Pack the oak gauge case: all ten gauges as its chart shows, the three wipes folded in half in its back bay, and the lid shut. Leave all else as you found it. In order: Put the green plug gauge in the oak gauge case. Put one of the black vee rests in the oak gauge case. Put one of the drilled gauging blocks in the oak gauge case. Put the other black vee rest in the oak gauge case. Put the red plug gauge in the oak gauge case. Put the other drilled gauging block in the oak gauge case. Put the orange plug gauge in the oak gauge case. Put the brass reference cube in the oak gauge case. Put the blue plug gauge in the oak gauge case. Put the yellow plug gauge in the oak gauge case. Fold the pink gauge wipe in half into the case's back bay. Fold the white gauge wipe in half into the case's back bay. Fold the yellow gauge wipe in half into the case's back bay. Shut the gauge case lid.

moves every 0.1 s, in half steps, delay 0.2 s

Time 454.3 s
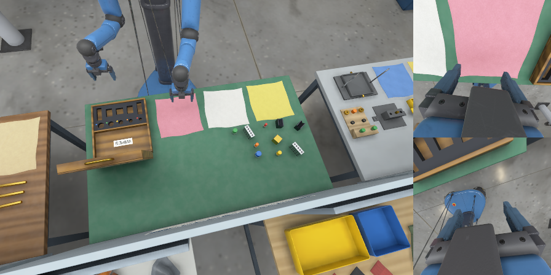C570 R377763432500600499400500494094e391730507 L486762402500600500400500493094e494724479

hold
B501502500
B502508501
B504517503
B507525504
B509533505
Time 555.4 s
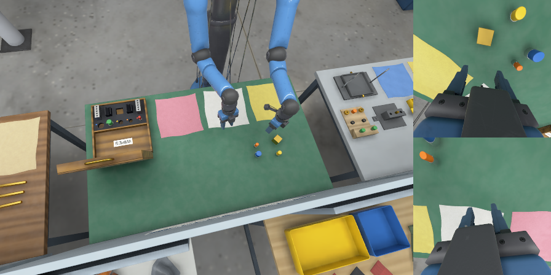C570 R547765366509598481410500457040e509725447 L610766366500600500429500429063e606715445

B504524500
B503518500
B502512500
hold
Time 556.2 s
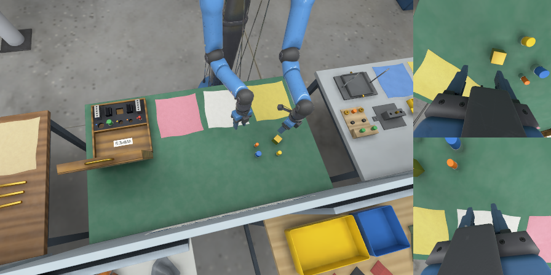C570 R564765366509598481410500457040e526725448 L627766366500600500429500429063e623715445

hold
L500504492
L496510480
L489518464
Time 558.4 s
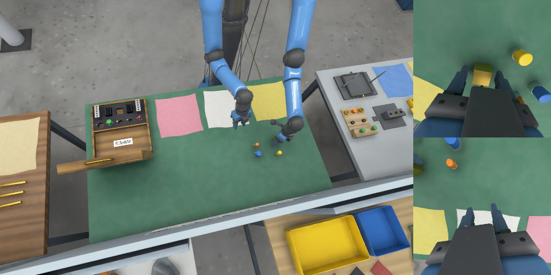C570 R564765366509598481410500457040e526725448 L624785354500600500429500429063e622704431

L500498500500500500460
L500498500500500500460
L500500500500500500460
L500500500500500500460
L500500500500500500460
L498498500500500500490
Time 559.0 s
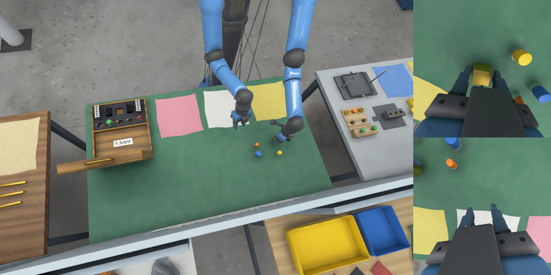C570 R564765366509598481410500457040e526725448 L624785354500600500429500429045e622703430

L498498500500500500490
L498498500500500500490
hold
hold
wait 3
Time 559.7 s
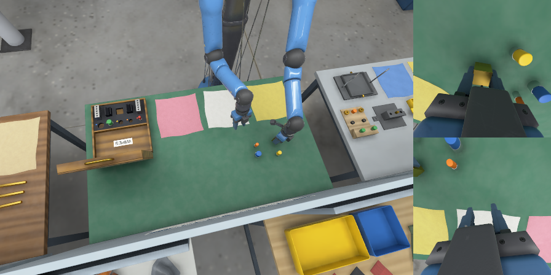C570 R564765366509598481410500457040e526725448 L624785354500600500429500429038e622703430

hold
L500488500
L500472500
L502450500
L504432506500502500500
L512434516500504500500
L520448528500508500500
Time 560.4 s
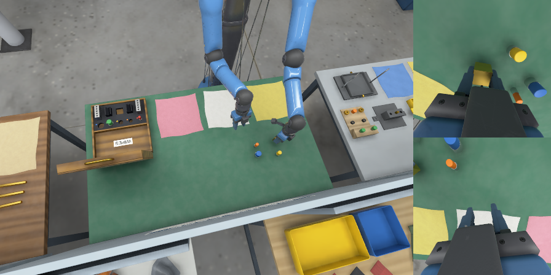C570 R564765366509598481410500457040e526726448 L624780354500600500429500429038e622705432

L533468543500514500500
R502500500 L543482555500520500500
R508500494 L549492561500522500500
R520498486 L551494563500522500500
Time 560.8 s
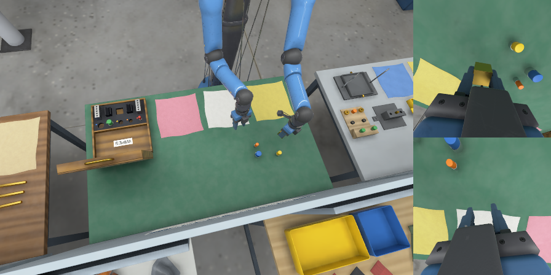C570 R564765366509598481410500457040e526725448 L628769360500600500425500434038e624711440

R536500475500498500500 L549494565500522500500
R551502463 L549494565500522500500
R559500457500498500500 L551496563502522500500
R561500453 L551496563502522500500
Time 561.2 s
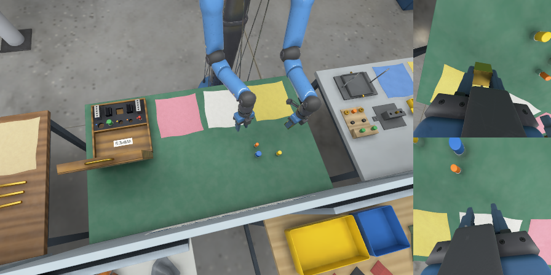C570 R568765362509598481410500456040e529724444 L639767374500600499415499448038e627719452

R561502453500498500500 L549494563500522500500
R559502455500496500500 L549494565500522498500
R553506461 L547494563500522498500
R545514467498498498500 L543494557500520500500
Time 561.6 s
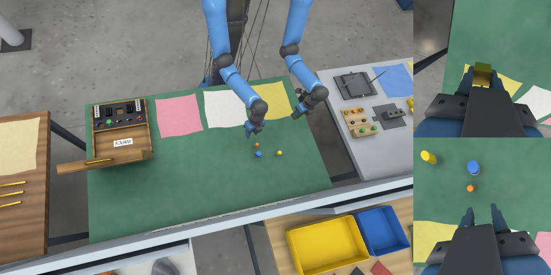C570 R582766352509598482411500455040e538717432 L650767387499600500407499463038e629724463

R528526478 L531494543500514500500
R516536488 L520494528502508500500
R506532496 L510496512502504500500
R500520498
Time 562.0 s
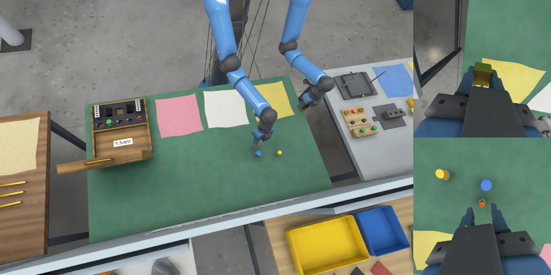C570 R591768345510598482412500453040e545709424 L659766399499600499403499476038e630726472

R498510500 L498496500
hold
hold
hold
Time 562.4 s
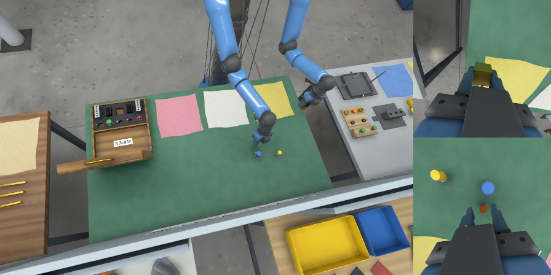C570 R592775344510598482412500453040e545708423 L661766401499600500402499479038e630726472

R500504502
R498510502
R498516500
R498524500
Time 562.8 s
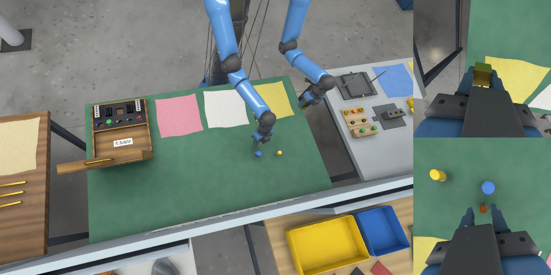C570 R593776344510598482412500453040e545708423 L661766401499600500402499479038e630726472

R498526502
R498526502
R498520502
R498512500
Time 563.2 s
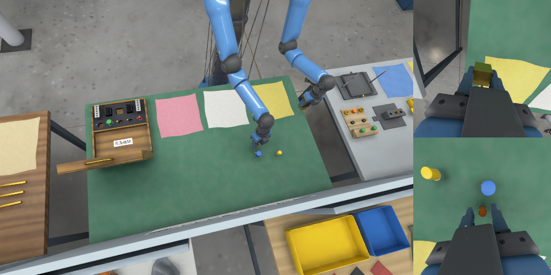C570 R592781344510598482412500453040e546708422 L661766401499600500402499479038e630726472

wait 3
R500500502500500500460
hold
R500498502
hold
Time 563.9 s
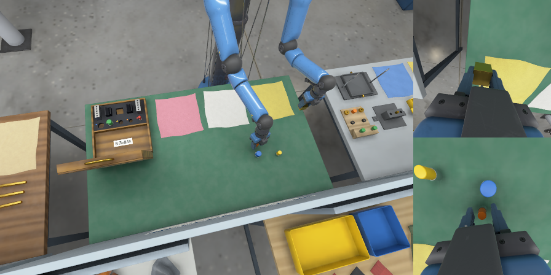C570 R592784344510598482412500453040e546707421 L661766401499600500402499479038e630726472

hold
hold
hold
hold
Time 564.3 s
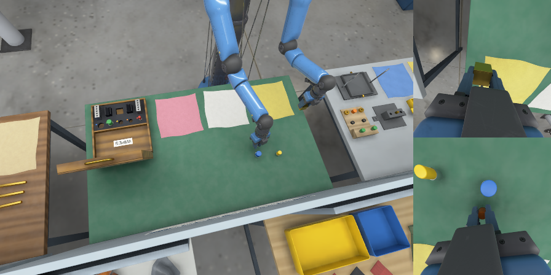C570 R592783344510598482412500453017e546707422 L661766401499600500402499479038e630726472

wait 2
R498486500
R498470502
R500448502
R498434508
R494438524500504502500
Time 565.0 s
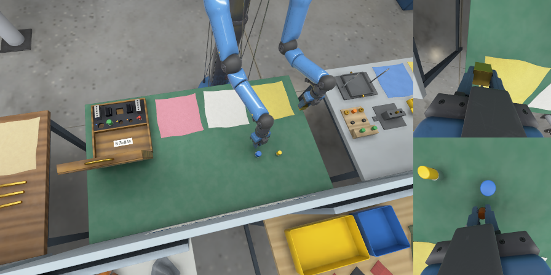C570 R592780344510598482412500453016e545708422 L661766401499600500402499479038e630726472

R489450542500508502500
R485468562500514500500
R481482578502518500500
R479490586502518500500
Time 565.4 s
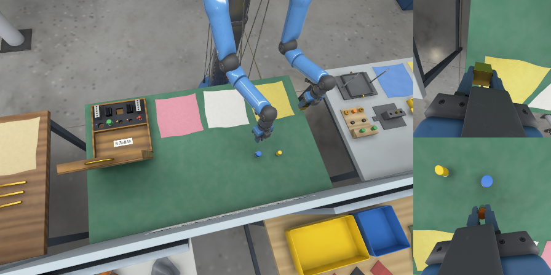C570 R591768349509598481410499456016e543713428 L661766401499600500402499479038e630726472

R479492586500518500500
R479492582500518500500
R481494576500516500500
R485496558502512500500
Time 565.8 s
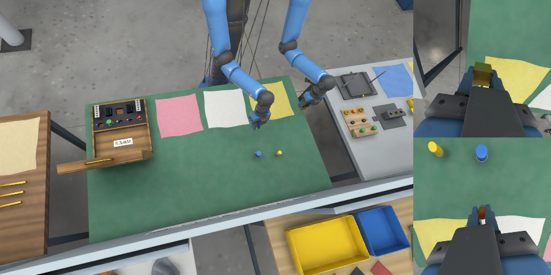C570 R586765367506598480405500469016e537722442 L661766401499600500402499479038e630726472

R489498538502508500500
R496498516500504500500
R500498504
hold
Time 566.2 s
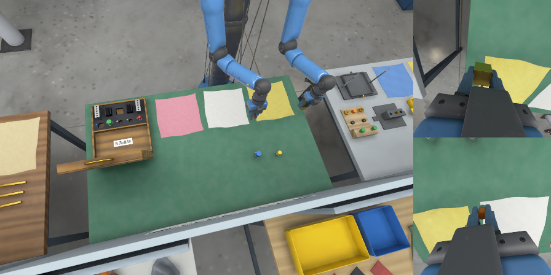C570 R583763379505598480403500478016e532726452 L661766401499600500402499479038e630726472

hold
B500499500
B499497500
B499493500
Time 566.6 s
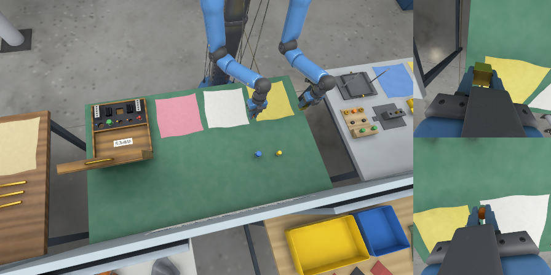C570 R583763380504598480402500478016e532726452 L661766401499600500402499479038e630726472

B498489500
B497484500
B495479500
B495474500
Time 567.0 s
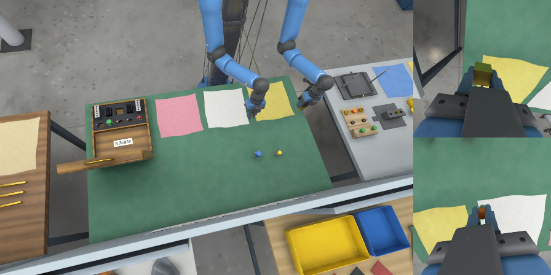C570 R580763380504598480402499478016e529726452 L658766401499600500402499479038e627726472

B494470499
B494467499
B493463500
B492460500
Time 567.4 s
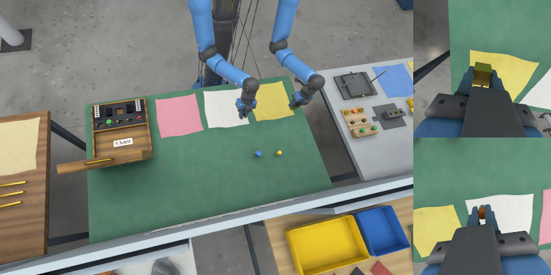C570 R569763380504598480402500478016e518726452 L647766401499600500402499479038e616726472

B491456500
B491453500
B490450500
B489448499
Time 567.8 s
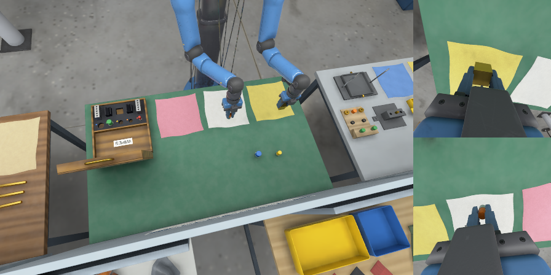C570 R549763379504598480402500478016e500726452 L626766401499600500402499479038e598726472

B489446499
B489444500
B489442500
B489442500
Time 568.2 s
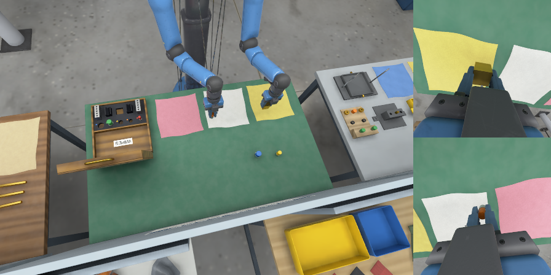C570 R524763379504598480402500478016e476726452 L602766400499600500402499479038e575726472

B489442499
B488441499
B488441500
B488441500
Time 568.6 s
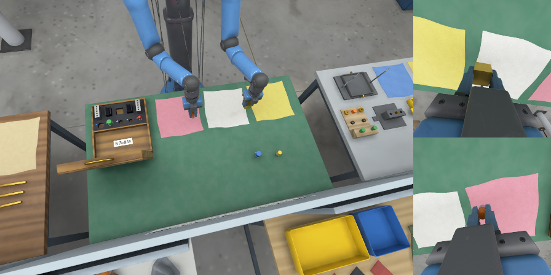C570 R497763379504598480402500479016e450726452 L575766400499600500402499479038e548726471

B489442500
B489443499
B489444500
B489447500
